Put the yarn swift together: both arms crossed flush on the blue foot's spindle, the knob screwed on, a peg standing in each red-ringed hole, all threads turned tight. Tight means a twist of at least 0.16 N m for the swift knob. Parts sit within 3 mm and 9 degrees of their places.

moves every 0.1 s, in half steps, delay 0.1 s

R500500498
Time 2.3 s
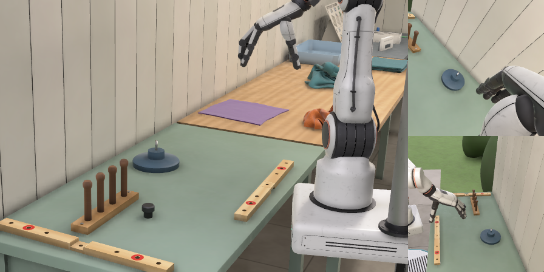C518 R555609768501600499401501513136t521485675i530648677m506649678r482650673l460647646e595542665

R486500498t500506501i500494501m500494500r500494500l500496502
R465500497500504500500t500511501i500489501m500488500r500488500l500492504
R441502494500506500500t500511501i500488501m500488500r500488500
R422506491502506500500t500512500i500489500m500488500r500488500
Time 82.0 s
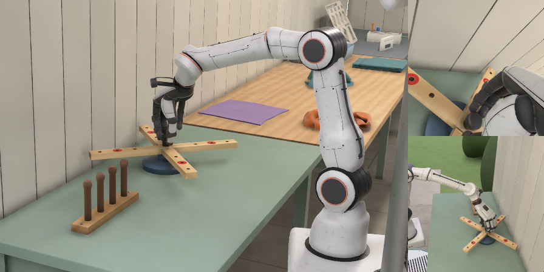C518 R476668757501600499451502587037t522537677i530595678m506595678r482596672l461599655e577579672

R502496502501454504500
R502498500501454504500
R502498500500454502500
R502498500500454502500
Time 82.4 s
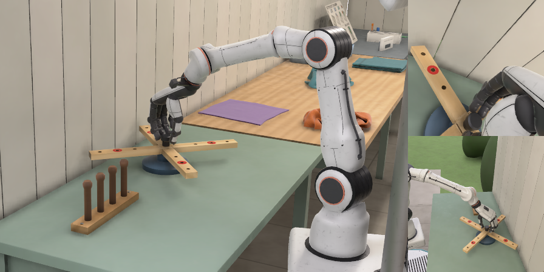C518 R476668757501600500426501568037t522537677i530595678m506595678r482596672l461599655e580578672

R502498502498454502500
R502498502498452502500
R502498500500452502500
R502498500500450502500
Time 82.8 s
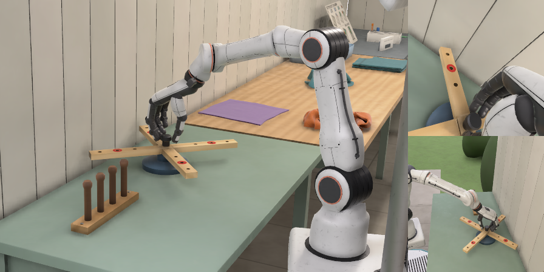C518 R476668757501600500408501538037t522537677i530595678m506595678r482596672l461599655e579579676

R502498500498444502500
R500498500498438502500
R500498500498434500500
R502500502498424500500
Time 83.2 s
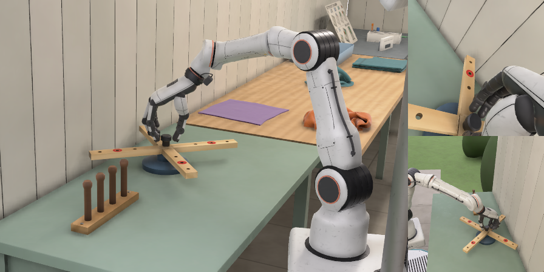C518 R476667757500600501400500491037t522537677i530595678m506595678r482596672l461599655e574582684

R502500502498416500500
R502500502498414498500
R502500500498418498500
R502502500498424498500
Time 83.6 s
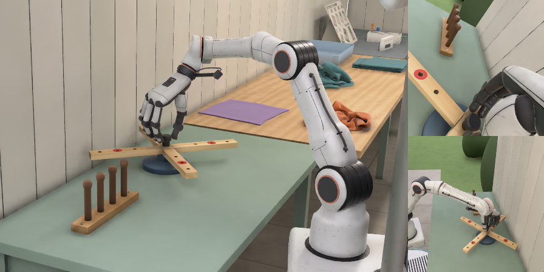C518 R476667757499600501424500435037t522537677i530595678m506595678r482596672l461599655e564592699

R500500500498452498500
R500500498
R502498498497498496500
hold
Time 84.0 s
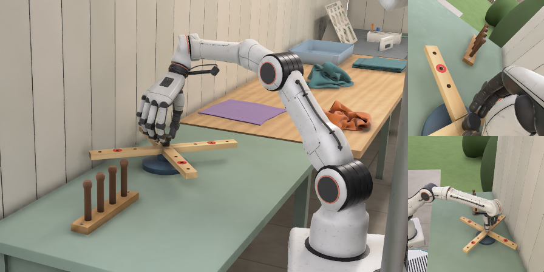C518 R476667757499600500446500416037t522537677i530595678m506595678r482596672l461599655e556602707

hold
Rt500502500i500498500m500497500r500499500l500498500
R502498498t500505500i500495500m500495500r500496500l500495500
Rm500495500
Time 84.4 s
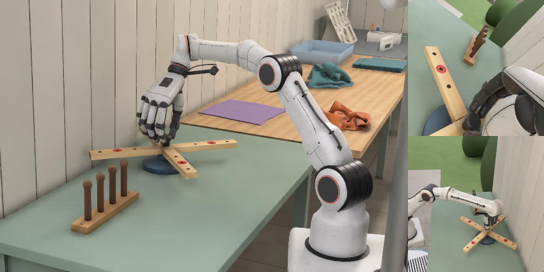C518 R476668757500600500446499416035t522538677i530594678m506594678r482596672l461598655e556603708

Rt500504500i500495500m500495500r500496500l500495500
Rt500499500i500495500m500495500r500496500l500495500
Ri500500499m500495500r500496500l500495500
R502498498t500502500i500499500m500499500r500495500l500494500
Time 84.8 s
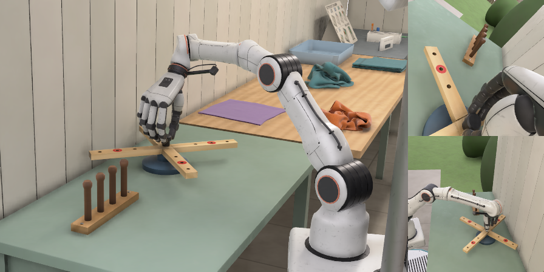C518 R476668757500600499446499416028t522539677i530590679m506588678r482590672l461591655e556603708

Rt501512498i500495499m500499499r500494500
Rt501519495i499490498m500497498
Rt501519495i499490497m500496498
R502498498500504500500t501519495i499489497m500494498r500498500l500499500
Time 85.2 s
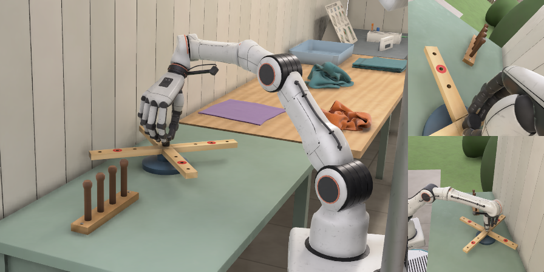C518 R476668757500600500446500416025t522542677i530590678m505588678r482584672l461586655e556603708

R502498498500528500500t501518495
R502498498500558500500
R502498498500576502500t502519495i499488497m501494498
R502498498502584502500t503522494i499487496
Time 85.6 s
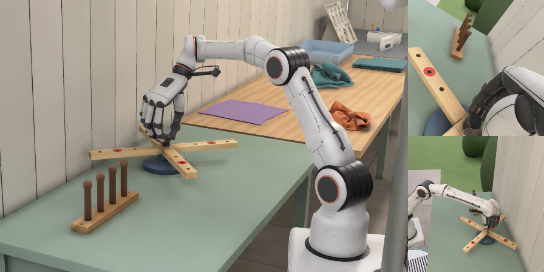C518 R476668757501600499424500435025t521542677i530589678m505587678r482583672l461585655e560597704

R502498498502588502500t503524493i499486496m501493498
R502498498502582502500t503525492i499485495m500493497
R502498498503574504500
R502498498504568501500
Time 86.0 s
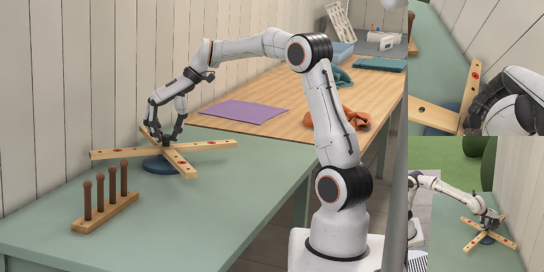C518 R476668757501600498400501491024t521543676i530589678m505587678r482583672l461585655e571585689

R502498498504564501500
R502498498502556502500
R502498498502548500500
R502498498502546498500
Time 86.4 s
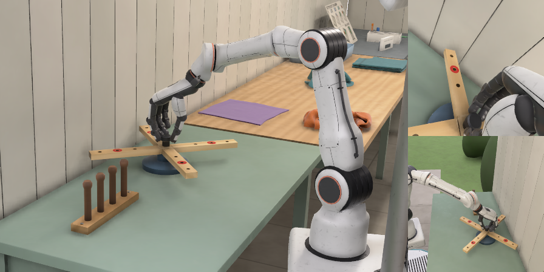C518 R476668757499600498407500536024t521543676i530590678m505588678r482583672l461585655e578580678

R502498498502546498500
R502498498502546500500
R502498498502546500500
R502500498502546498500
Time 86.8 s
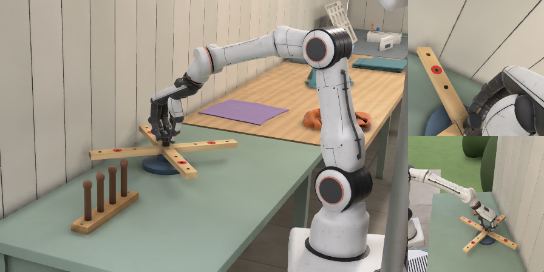C518 R476668757499600499424500565024t521543676i530590678m505588678r482583672l461585655e580579673

R502500500502546498500
R502498500502548498500
R502500500500554498500
R502500500500560498500
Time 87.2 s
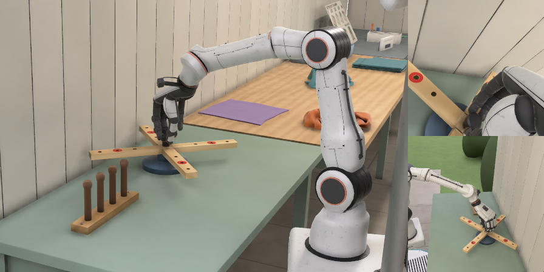C518 R476668757499600499452500588024t521543676i530590678m505588678r482583672l461585655e579578671

R502498500499566496500
R502500500499572496500
R502500500499582496500
R502500500499588496500
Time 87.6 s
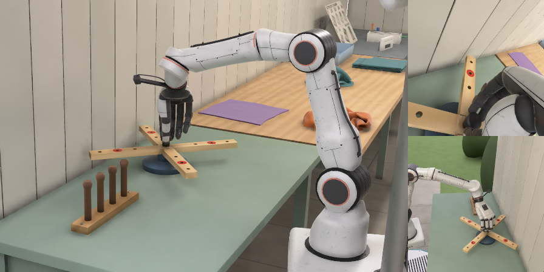C518 R476668757498600500502500600024t522543676i530590678m505588678r482583672l461585655e571581673

R502500500497588496500
R502500500497586496500
R504500499498582498500
R504500499496576499500
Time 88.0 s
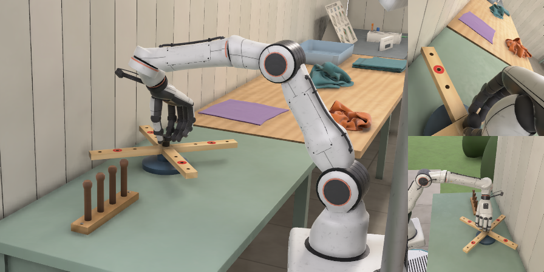C518 R476668758499600501564500577024t522543676i530590678m505587678r482583672l461585655e554590680

R504500499496570499500
R502500498496550499500
R502500498496522499500
hold
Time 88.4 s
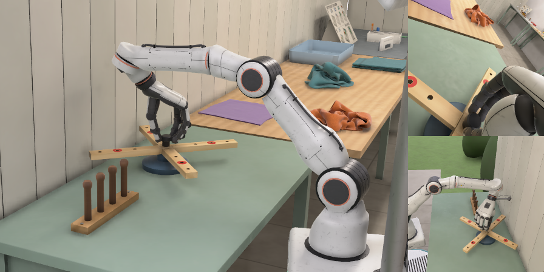C518 R476668758499600501590500544024t522543676i530590678m505587678r482583672l461585655e540602688

hold
Rt501523493
Rt500511497i500493498m501497499
Rt500499500i500501500m500501500
R504500497498496500500r500501500l500501500
R504500497500488500500t500499500i500502500m500502500r500502500l500502500
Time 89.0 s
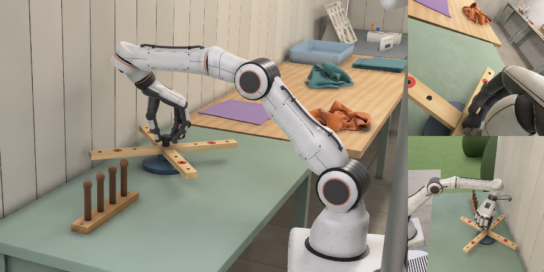C518 R476668758500600500591500542027t522541677i530591678m505588678r482583672l461585655e539604689

R504498497500464500500t499499500i500502500m500502500r500503500l500503500
R502496498500440502500t500497500i500503500m500504500r500504500l500504500
R502496498500428502500t499495500i500504500m500506500r500511500l500510500
R502496498502422502500t499496500i500502500r500511500l500511500
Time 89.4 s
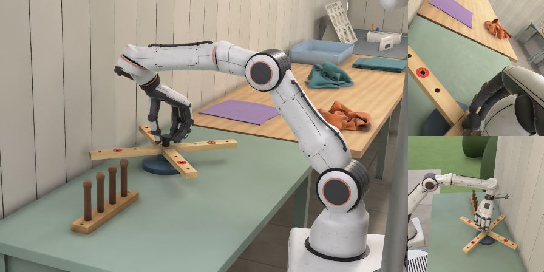C518 R476668757500600499573500568033t522539677i530594678m505591678r482586672l461589655e545597685

R502496498502416502500t499499500
R502496498500412502500
R502496498500410502500
R502494498503412504500t500501500
